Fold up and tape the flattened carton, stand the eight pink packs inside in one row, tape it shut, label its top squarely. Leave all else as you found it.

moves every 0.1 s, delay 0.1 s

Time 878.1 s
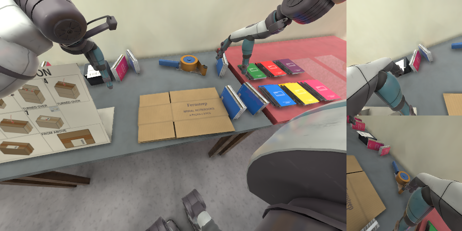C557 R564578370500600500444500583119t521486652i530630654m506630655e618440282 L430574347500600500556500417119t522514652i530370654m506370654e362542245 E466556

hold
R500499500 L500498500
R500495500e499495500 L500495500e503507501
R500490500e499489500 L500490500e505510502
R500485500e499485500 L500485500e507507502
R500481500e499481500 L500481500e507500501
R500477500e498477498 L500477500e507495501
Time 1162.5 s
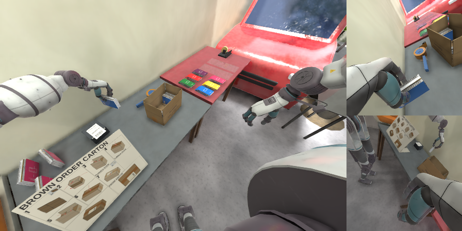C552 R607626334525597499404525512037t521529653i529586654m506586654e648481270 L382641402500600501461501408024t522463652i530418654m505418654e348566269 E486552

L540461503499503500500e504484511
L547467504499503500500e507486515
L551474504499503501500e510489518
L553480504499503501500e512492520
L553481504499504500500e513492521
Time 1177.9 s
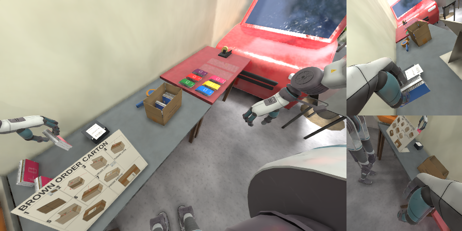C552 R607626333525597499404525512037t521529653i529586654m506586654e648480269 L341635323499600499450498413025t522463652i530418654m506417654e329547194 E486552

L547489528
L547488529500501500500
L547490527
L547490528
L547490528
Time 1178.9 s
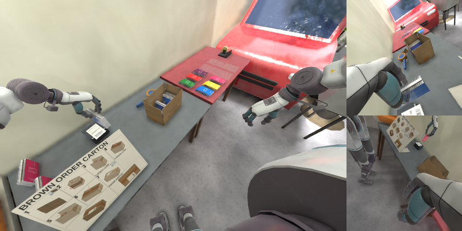C552 R607626334525597499404525512037t521529653i529586654m506586654e648480269 L390625353499600498449497414025t522463652i530418654m506418654e330553227 E486552

L547489528500501500500e511501544
L547490528500501500500e513502544
L547490527e516503545
L547491527e518502545
L547490528500501500500e520501545
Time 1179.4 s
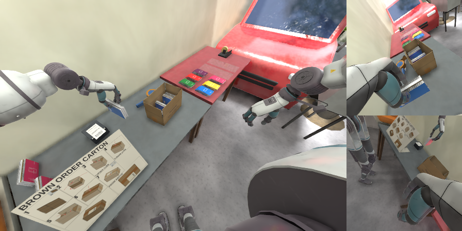C552 R607626333525597499404525512037t521529653i529586654m506586654e648480269 L415620367498600496448496415025t522463652i530418654m506418654e337555251 E486552

L547492528e522501545
L547491528e525501545
L547492528e527500544
L547491528500500500500e529499543
L547493527e531500542
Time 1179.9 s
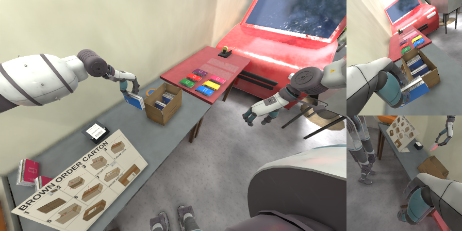C552 R607626334525597499404525512037t521529653i529586654m506586654e648480269 L440616382498600496448495415025t522463652i530418654m506418654e349555274 E486552

L547493528e533500541
L548494528501501500500e536499539
L548496528e538499538
L547502528500501500500e539502536
L543508525e538505532
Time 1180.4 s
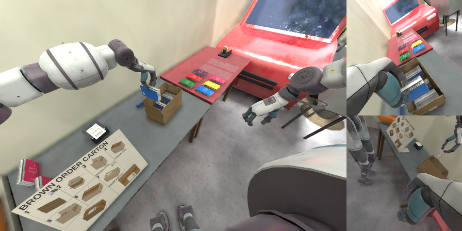C552 R607626334525597499404525512037t521529653i529586654m506586654e648480269 L465614397498600495447495415025t522463652i530418654m506418654e367555295 E486552

L527506515
L509500506
hold
hold
hold
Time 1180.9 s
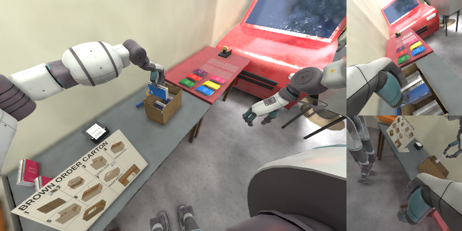C552 R607626334525597499404525512037t521529653i529586654m506586654e648480269 L475616402498600494447494416025t522463652i530418654m506418654e378556304 E486552

hold
hold
L501499501
hold
hold
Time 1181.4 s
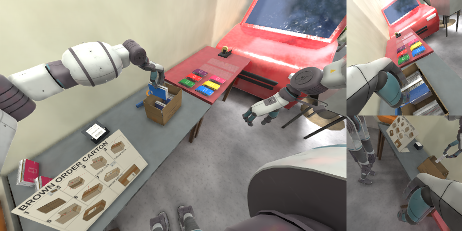C552 R607626334525597499404525512037t521529653i529586654m506586654e648480269 L474616402498600495447495416025t522463652i530418654m506418654e377556304 E486552

hold
hold
L500520500500499502500
L501542500499499504500
L502556499e508524502
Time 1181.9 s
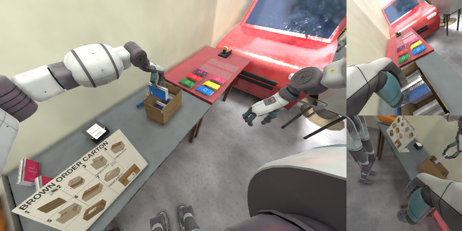C552 R607626334525597499404525512037t521529653i529586654m506586654e648480270 L474621403496600495447494415025t522463652i530418654m506418654e378557304 E486552

L502552499e506523500
L500543499e505521498
L500535498e505518498
L500526499501500500500e504514498
L501524499e504512499
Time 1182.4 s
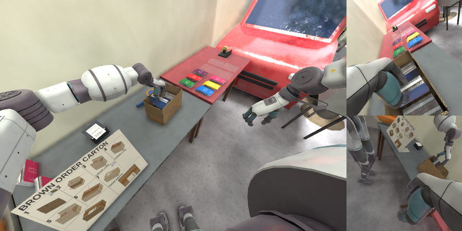C552 R607626334525597499404525512037t521529653i529586654m506586654e648480269 L475646402495600494448492415025t522463652i530418654m506418654e382570304 E486552

L501526499500500501500e506512500
L500529500499500501500e508513501
L500530501498500501500e510514502
L501529501498500501500e510513502
L500517501
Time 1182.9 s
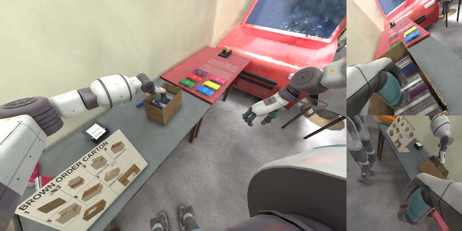C552 R607626334525597499404525512037t521529653i529586654m506586654e648480269 L475660402493599492448489416025t522463652i530418654m506418654e386576304 E486552

L500505500
hold
hold
hold
hold
L499500498498500501500
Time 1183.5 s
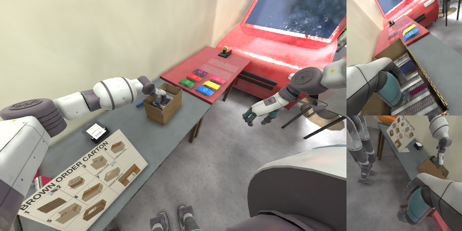C552 R607626334525597499404525512037t521529653i529586654m506586654e648480269 L475663402493599491448489416025t522463652i530418654m506418654e387578305 E486552

L497501495497500502500
L497501494501500500500
L497501495505500497500
L497500496504500497500
hold
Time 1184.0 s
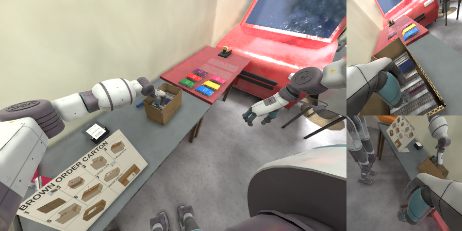C552 R607626334525597499404525512037t521529653i529586654m506586654e648480269 L474664400494600493448490415025t523463652i530418654m506418654e385579303 E486552

L500499500
hold
L501500500
L500501500
L500503500
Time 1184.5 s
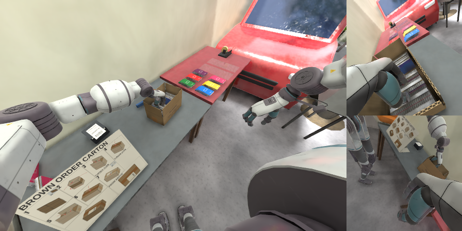C552 R607626334525597499404525512037t521529653i529586654m506586654e648480269 L474664400495600494447492415025t523463652i530418654m506418654e384579302 E486552

hold
hold
hold
hold
Lt501486496i499511497m500504498
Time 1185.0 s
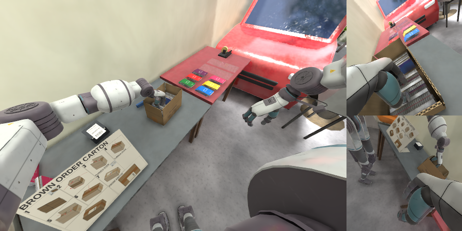C552 R607626334525597499404525512037t521529653i529586654m506586654e648480270 L474664400495600494448492415025t522463652i530418654m506418654e384579302 E486552

Lt500495499i500504499m500502499
L499502499t500501500i500499500m500499500
L499501499501500500500
Lt500501500m500499500
L500500500t500502500i500500499
Lt500504500i500498500m500498500
Lm500499500
